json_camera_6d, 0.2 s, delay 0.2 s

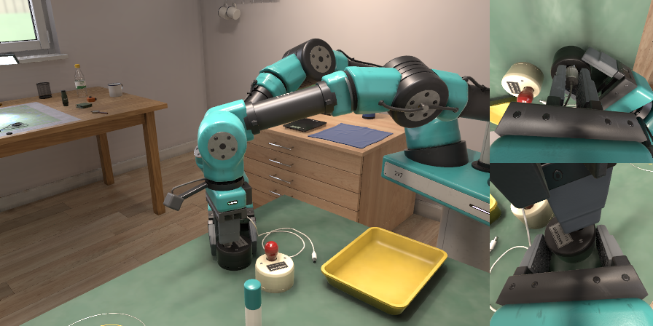R -22 163 816, 10 67 -74, -99 6 -8, 69. L -34 132 778, 3 93 38, -32 -35 88, 19. Camera 474, -3 -93 -36
{"right": {"position": [-0.022, 0.163, 0.816], "rotation": [0.005, -0.743, -0.670, -0.995, 0.063, -0.078], "gripper": 0.069}, "left": {"position": [-0.034, 0.132, 0.778], "rotation": [-0.946, 0.148, -0.289, -0.323, -0.347, 0.881], "gripper": 0.019}}

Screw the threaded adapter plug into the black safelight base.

{"right": {"position": [-0.022, 0.163, 0.816], "rotation": [0.003, -0.743, -0.670, -0.995, 0.065, -0.077], "gripper": 0.056}, "left": {"position": [-0.035, 0.132, 0.778], "rotation": [-0.957, 0.133, -0.259, -0.290, -0.356, 0.888], "gripper": 0.013}}
